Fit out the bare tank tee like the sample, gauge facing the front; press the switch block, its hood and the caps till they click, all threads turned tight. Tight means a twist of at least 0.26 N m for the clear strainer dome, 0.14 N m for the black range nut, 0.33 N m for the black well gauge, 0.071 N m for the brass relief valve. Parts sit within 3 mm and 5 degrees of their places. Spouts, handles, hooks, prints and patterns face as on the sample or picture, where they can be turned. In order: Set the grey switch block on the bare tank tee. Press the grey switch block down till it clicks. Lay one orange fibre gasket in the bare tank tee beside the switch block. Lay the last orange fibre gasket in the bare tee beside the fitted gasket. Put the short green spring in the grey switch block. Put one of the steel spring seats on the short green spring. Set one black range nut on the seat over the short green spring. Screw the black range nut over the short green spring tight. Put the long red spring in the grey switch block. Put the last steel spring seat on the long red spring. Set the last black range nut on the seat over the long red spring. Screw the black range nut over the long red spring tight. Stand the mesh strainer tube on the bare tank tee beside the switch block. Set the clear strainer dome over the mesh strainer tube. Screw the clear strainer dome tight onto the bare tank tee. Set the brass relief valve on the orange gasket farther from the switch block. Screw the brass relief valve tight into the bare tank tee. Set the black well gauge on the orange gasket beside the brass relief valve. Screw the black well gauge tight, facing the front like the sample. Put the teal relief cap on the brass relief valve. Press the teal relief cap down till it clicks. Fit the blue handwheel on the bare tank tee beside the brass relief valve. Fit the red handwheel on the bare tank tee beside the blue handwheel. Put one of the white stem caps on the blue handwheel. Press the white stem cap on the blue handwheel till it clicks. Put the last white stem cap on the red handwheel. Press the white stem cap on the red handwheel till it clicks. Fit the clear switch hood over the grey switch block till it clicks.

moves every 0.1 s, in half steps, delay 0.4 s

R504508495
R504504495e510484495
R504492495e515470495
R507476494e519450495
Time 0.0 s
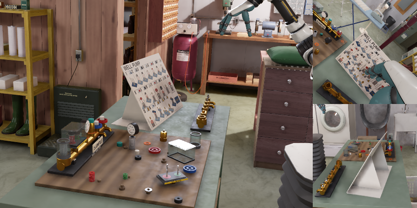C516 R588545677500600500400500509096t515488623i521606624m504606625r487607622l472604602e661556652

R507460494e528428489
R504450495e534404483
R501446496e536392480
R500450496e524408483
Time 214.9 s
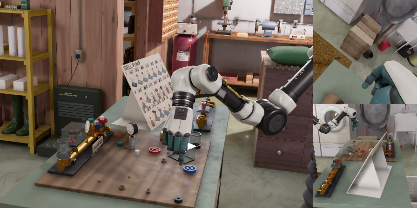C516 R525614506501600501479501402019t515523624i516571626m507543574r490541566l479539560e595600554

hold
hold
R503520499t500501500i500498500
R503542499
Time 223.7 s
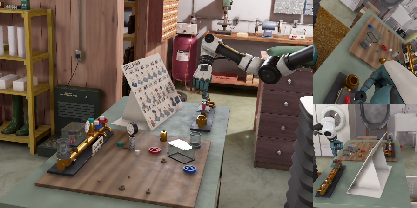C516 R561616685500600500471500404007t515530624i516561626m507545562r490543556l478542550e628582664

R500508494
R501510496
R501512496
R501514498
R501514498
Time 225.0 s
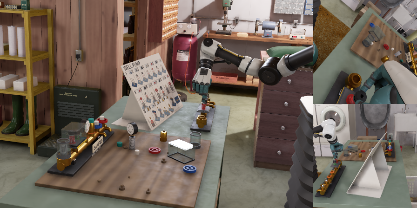C516 R561620685500600500472500404007t516530624i516561626m507545562r490543556l478542550e628583662

R503504499499606502500r500500499
R501504498499608502500t506538481
R501506496499606502500
R501506496500606500500
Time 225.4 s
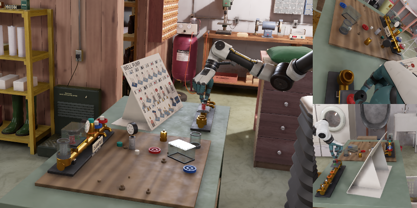C516 R561621685501600501434501425006t516531624i515560625m507545563r490543557l478542551e642589666

R501504498500606500500
R501504498500608500500
R503504497500608500500
R503506497501608498500
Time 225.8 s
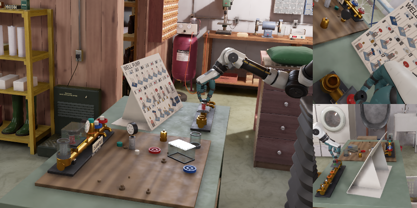C516 R561621685500600500400500497006t514532624i516560625m507545563r490543556l478542551e657596665

R501506496501606498500
R501504496501606498500
R501504496501608498500
R501506496501608498500
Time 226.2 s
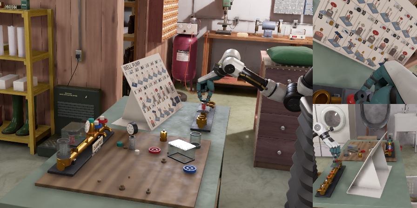C516 R561621685499600499424500565006t515532624i516560625m507545563r490543556l478542551e652607649

R501506496501608498500
R501504496501600498500
R501504496501566498500
R501504496501528498500
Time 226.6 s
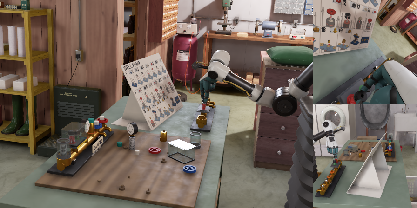C516 R562621685499600499487501599006t514531624i516560625m507545563r490543556l478542551e635608634

R501504496500506500500
hold
hold
R501506496t504521493i504480492
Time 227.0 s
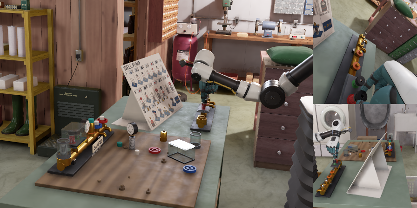C516 R561621685500600500541500591006t514532624i516560625m507545563r490543556l478542551e621600630

R502508494498498499500t499500500i500499500
R502508494498492499500t500498500i499502500
R500508496498480499500t500496500i498503500
R501506496500444500500t501493500i499506499m500500502r500499502l500500501
R501502498499408502500t501494500i499506499m500501504r500497503l501497503
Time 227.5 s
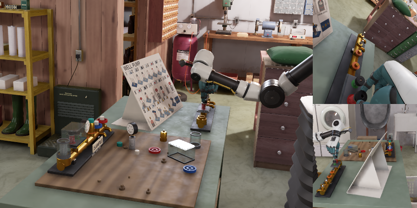C516 R562621685500600501542500591006t514532624i516560625m507545563r490543556l478542551e621599630

R505500498500390500500t501497500m499499506r500498506l501499503
R503498497500384500500t501500500i500501500m499500506r500499504l501498505
R501500498502382501500i500499500
R499500497501384503500m500500502r500500502l501499504
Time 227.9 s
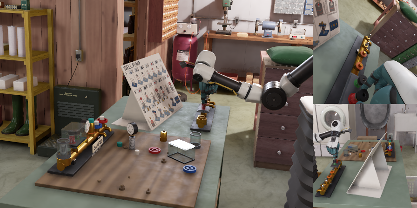C516 R561622685500600499526501597013t514527624i516566626m507545564r490542556l478542551e624602630

R501500498499386502500m500500502r500500502l500500502
R501500496498384499500m500500502r500500502l500500502
R501500496498384499500m500500502r500500502
R499500497497384501500r500500502
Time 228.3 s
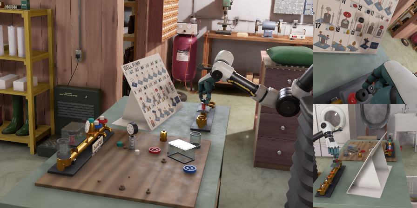C516 R562622685501600500449501586017t515525624i515570625m506545570r490540562l478539557e642609638

R501500498497388501500m500500501r500500502
R500498500497392501500m500500501
R500498500497396501500
R498500499499394502500
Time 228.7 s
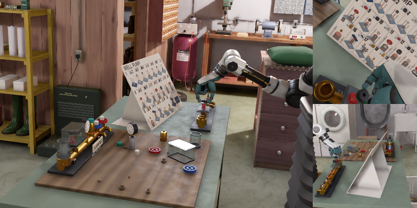C516 R562622685501600501403501523017t515525624i515569625m506544572r490540564l478539559e657603658

R498500499500394500500
R498500499500394500500m500500501
R501498496500412500500
R502498494500450500500
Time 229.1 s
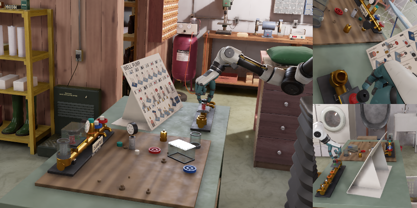C516 R562622685501600501413501450017t515525624i515569625m506544573r490540566l478539559e652593667

R503500497
R504500500500498500500
hold
hold
